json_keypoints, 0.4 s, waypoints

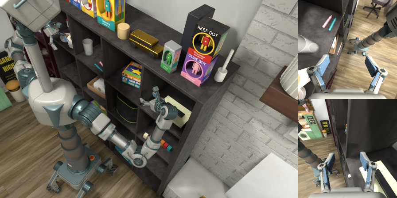R 288 -424 1310, 45 76 -46, 88 -47 9, 71. L 330 268 1322, 3 -54 -84, -99 -10 3, 96. Base. Camera -418 -743 2209, 59 26 -76, 51 -85 10
{"right": {"points": [233.7, -515.3, 1364.7, 248.2, -402.3, 1305.7, 328.1, -444.7, 1314.1]}, "left": {"points": [325.8, 332.8, 1422.5, 271.9, 262.0, 1323.2, 387.2, 274.0, 1319.9]}, "base": [0.0, 0.0, 0.000]}

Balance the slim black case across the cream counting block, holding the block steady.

{"right": {"points": [272.9, -537.7, 1337.9, 274.7, -436.0, 1261.2, 353.4, -468.7, 1267.3]}, "left": {"points": [341.3, 353.9, 1329.7, 262.2, 280.1, 1251.8, 375.5, 275.7, 1227.3]}, "base": [-0.1, -0.1, 0.000]}
